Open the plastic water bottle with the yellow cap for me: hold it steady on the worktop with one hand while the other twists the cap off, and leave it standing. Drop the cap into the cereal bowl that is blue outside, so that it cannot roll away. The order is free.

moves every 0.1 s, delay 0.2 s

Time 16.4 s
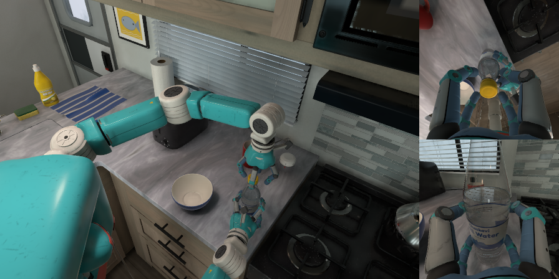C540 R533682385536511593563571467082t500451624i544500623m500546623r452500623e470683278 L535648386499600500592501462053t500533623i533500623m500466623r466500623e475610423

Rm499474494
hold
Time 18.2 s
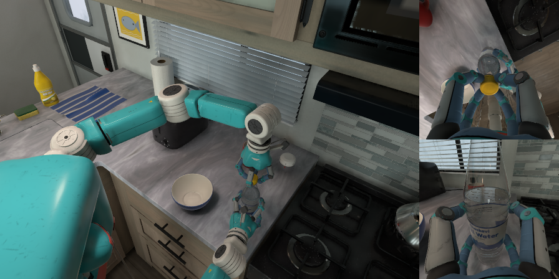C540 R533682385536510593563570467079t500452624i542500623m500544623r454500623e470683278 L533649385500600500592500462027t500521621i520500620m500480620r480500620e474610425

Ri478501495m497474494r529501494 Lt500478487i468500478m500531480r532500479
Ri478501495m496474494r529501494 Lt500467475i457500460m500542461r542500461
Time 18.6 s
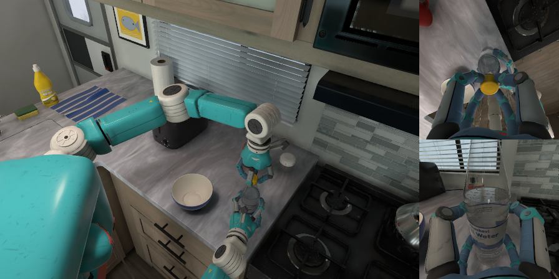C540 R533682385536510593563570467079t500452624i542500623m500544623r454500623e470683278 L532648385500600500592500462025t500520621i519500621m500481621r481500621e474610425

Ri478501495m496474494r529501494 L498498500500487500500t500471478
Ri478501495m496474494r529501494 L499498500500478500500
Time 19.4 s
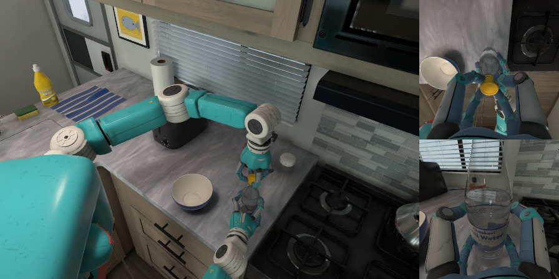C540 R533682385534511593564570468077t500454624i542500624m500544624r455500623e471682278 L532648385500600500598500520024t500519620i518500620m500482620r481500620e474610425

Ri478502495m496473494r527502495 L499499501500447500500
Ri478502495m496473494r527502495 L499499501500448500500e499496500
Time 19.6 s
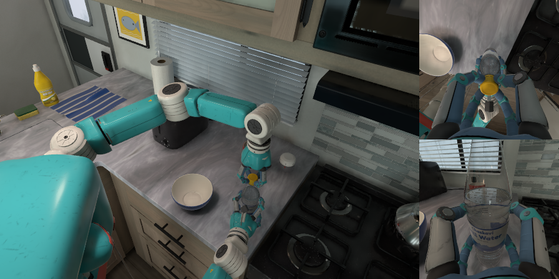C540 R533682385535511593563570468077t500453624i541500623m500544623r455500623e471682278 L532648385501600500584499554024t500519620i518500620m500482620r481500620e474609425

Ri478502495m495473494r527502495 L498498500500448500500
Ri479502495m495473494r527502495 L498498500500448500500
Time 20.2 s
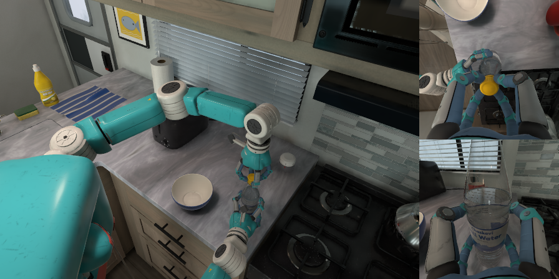C540 R533682386536511593563570467078t500453624i541500623m500544623r455500623e470682278 L532648385501600500483501599024t500519620i518500620m500482620r481500620e473608425

Rt499510499i479503495m495473494r528502494 L498499500500449500500
Rt499510499i479503495m495473493r528503494 L498499500500448501500
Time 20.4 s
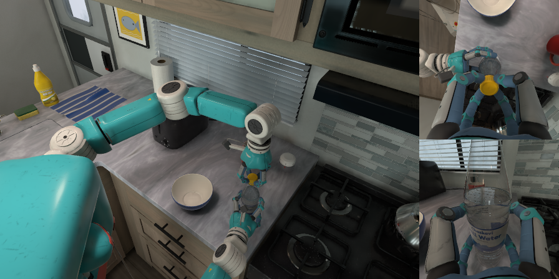C540 R533682386536511593563570467077t500453624i541500623m500544623r455500623e470682279 L533648385501600500447500585024t500519620i519500621m500482620r481500620e473607425

Rt499510499i479503495m495473493r528503494 L498499500500448501500e500495498
Rt499510499i479503495m495473493r528503494 L498499500500449500500
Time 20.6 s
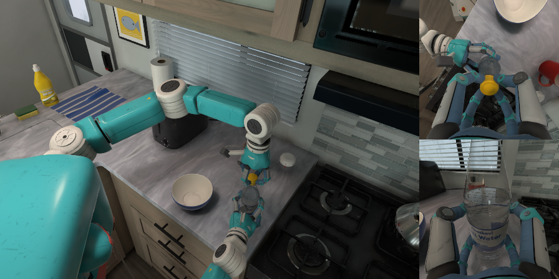C540 R533682386536511593563570467077t500453624i541500623m500544623r455500623e470682278 L533648385501600500420501560024t500519620i519500621m500482620r481500620e473606425

Rt499510499i479503495m495473493r528503494 L498499500500449500500
Rt499510499i479503495m495473493r528503494 L498499500500448501500
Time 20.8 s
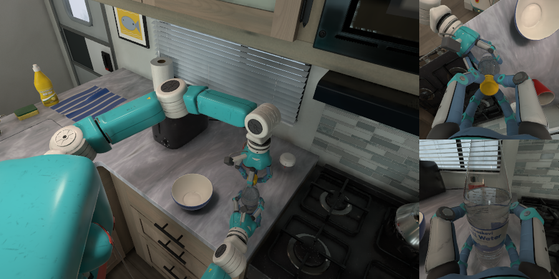C540 R533682386536511593563570467077t500453624i541500623m500544623r455500623e470682278 L533648385501600500403501525024t500519620i519500621m500482620r481500620e473605425

Rt499510499i480503495m495473493r528503494 L498499500500448501500e499495499
Rt499510499i480503495m495473493r528503494 L498499500500449500500
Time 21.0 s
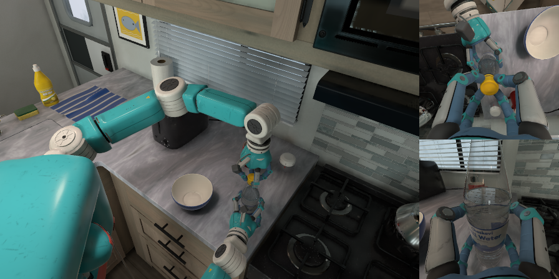C540 R533682385536511593563570467077t500453624i541500623m500544623r455500623e470682278 L533648385501600500401501487024t500519620i519500620m500482620r481500620e473604425

Rt499510499i480503495m495473493r528503494 L498499500500449500500
Rt499510499i480503495m495473493r528503494 L498500500500448500500
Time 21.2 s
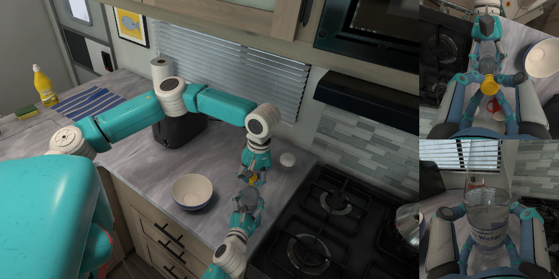C540 R533682385536511593563570467077t500453624i541500623m500544623r455500623e470682278 L533648385500600500413500450024t500519620i519500620m500482620r481500620e473603424

Rt499510499i480503495m495473493r528503494 L498500500500449500500e499495499
Rt499510499i480503495m495473493r528503494 L498499500500449500500
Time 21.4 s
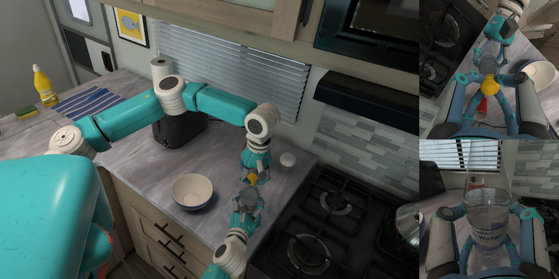C540 R533682385536511593563570467077t500453624i541500623m500544623r455500623e470682278 L533648385501600500438501422024t500519620i519500620m500482620r481500620e472603424

Rt499510499i480503495m495473493r528503494 L498500500500448500500
Rt499510499i480503495m495473493r529503494 L499500500500452500500
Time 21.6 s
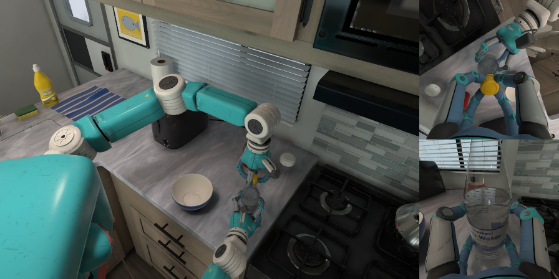C540 R533682385536511593563570467077t500453624i541500623m500544623r455500623e470682278 L533648385501600500472500404024t500519620i519500620m500482620r481500620e472602424

Rt499509499i480503495m495473493r529503493 L499500500500460500500
Rt499509499i480504495m495472493r528503494 L498497500500473500500e498494499
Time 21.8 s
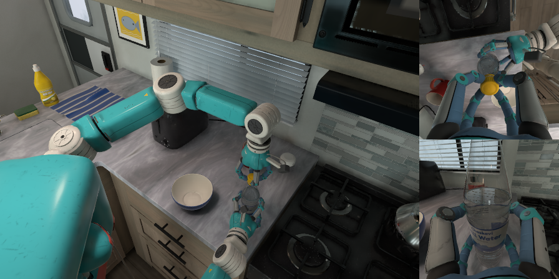C540 R533682385536511593563570467077t500453624i541500623m500544623r455500623e470682278 L532648385501600500500500400024t500519620i518500620m500482620r481500620e472601424

Ri480504495m495472493r528504494 L498493501500488500500
Ri480504495m495472493r528504494 L499491500
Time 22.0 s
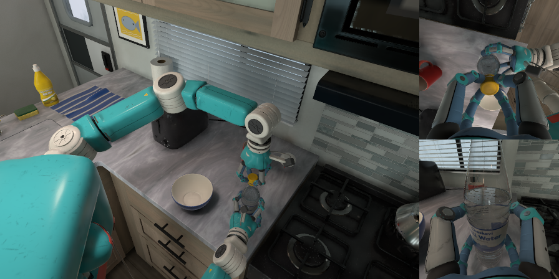C540 R533682385536511593563570467077t500453624i541500623m500544623r455500623e470682278 L533648385500600500540500408024t500519620i518500620m500482620r481500620e472600424

Ri481504495m495472493r527504494 L499493500
Ri481504495m495472493r527504494
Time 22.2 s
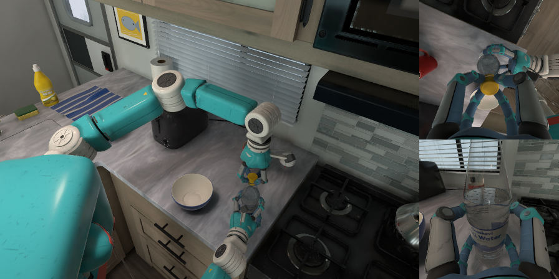C540 R533682385536511593563570467078t500453624i541500623m500544623r455500623e470682278 L532647385500600500549500413024t500519620i518500620m500482620r481500620e471599423

Rt499509500i481504496m495472493r528504494
Rt499509500i481504496m494472493r528504494
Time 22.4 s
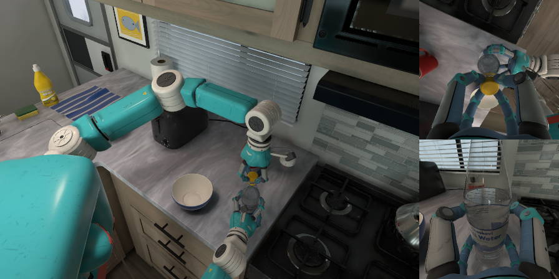C540 R533682385536511593563570467077t500453624i541500623m500544623r455500623e470682278 L532646385500600500549500413024t500519620i518500620m500482620r481500620e471598423

Rt499509500i481504496m494472493r527504495
Rt499509500i481504496m494472493r527504495 L498497500
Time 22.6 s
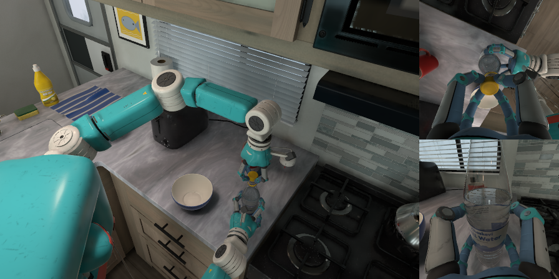C540 R533682385536511593563571467077t500453624i541500623m500544623r455500623e470683278 L532646385500600500549500413024t500519620i518500620m500482620r481500620e471598423

Rt499509499i481504496m494472493r528504494 L496488501
Rt499507500i486503498m497478496r522503497 L493479502
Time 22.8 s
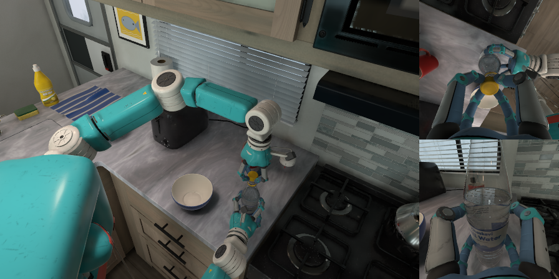C540 R533682385536510593563571468077t500453624i541500623m500544623r455500623e470683278 L532646385500600500549500413024t500519620i518500620m500482620r481500620e471598423

Rt500502500i495501499m498493499r507501499 L484476505499504498500i460500462m500538466
Rt500499500i501500500m500501500r499500500 L475479509497509496500
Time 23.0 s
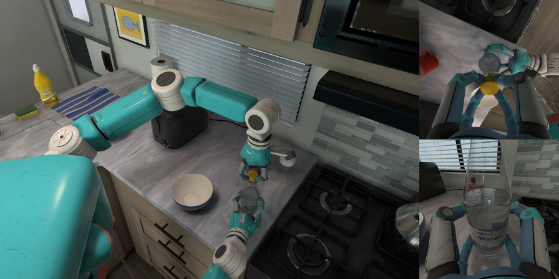C540 R533682385536510593563571468077t500453624i541500623m500544623r455500623e470683278 L532644386500600500549500413024t500519620i518500620m500482620r481500620e471597423

Rt500498500i502500500m500502500r498500500 L469486513496513494500
Rt500497500i502500500m500502500r497500500 L466494514497514494500
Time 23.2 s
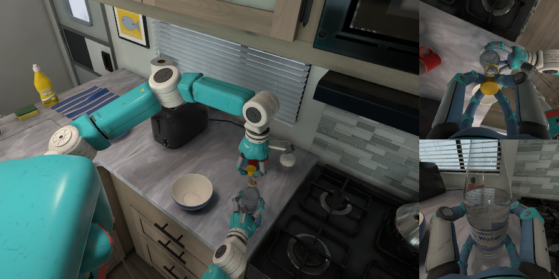C540 R533682385536510593563571468078t500453624i542500623m500545623r455500623e470683278 L529639386501600500547499412024t500519620i518500620m500482620r481500620e469595426

Rt500496500i503500500m500502500r497500500 L466501513497513494500
Rt500487500i516500500m500512500r488500500 L467505513497513494500
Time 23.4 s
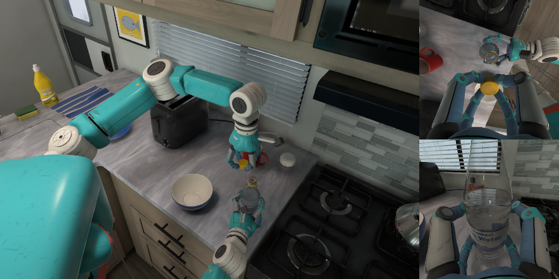C540 R533682385536510593563570468083t500452624i544500623m500547623r452500623e470683278 L523636389506600496538494408024t500519620i518500620m500482620r481500620e463594433

Rt500476498i528500499m500523499r478500499 L467509514497514493500
R498499498t500480499i530500497m500527498r474500498 L467512513497514493500
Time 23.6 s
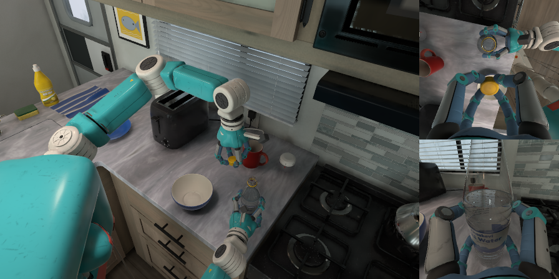C540 R533681385536510593563570468086t500449624i545500623m500549623r451500623e470682278 L516636392510599494529491405024t500519620i518500620m500482620r481500620e456594441

R494498488i517500499m500516499r485500499 L469514512497513493500
R490496476t500498500i504500500m500505500r495500500 L471517511498513493500e463505522
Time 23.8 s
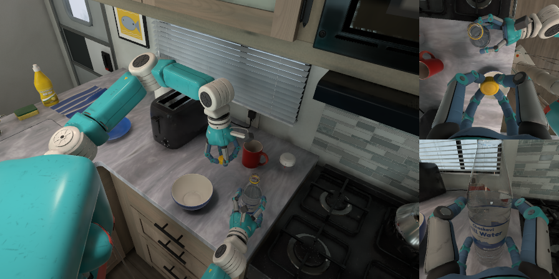C540 R533681385536510593563570468107t500438624i558500624m500558624r441500624e470682278 L509639395515598491518488402024t500519620i518500620m500482620r481500620e449596448

R486495466m500498501r502500501 L473520510499513493500
R483494460 L474523510499513493500
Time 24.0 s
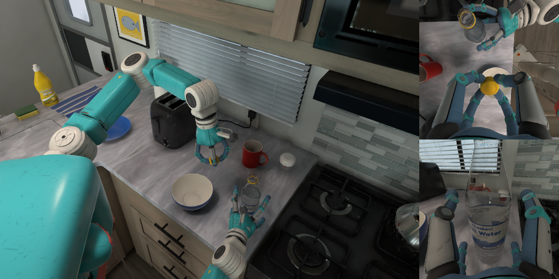C540 R532681383536510593563570468126t500427623i575500622m500575622r425500622e469684277 L502642397519597487507485401024t500519620i518500620m500482620r481500620e441598454

R481492456 L477526509499513492500
R481491455 L480528508499513492500
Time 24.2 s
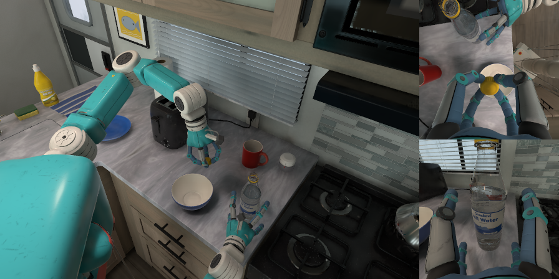C540 R529680376536510593563570467126t500427623i574500623m500574623r426500623e466689271 L497647399523596485497485401024t500519620i518500620m500482620r481500620e433599458

R481490455 L484529506499512492500
R481489455e481513467 L487530505500512492500
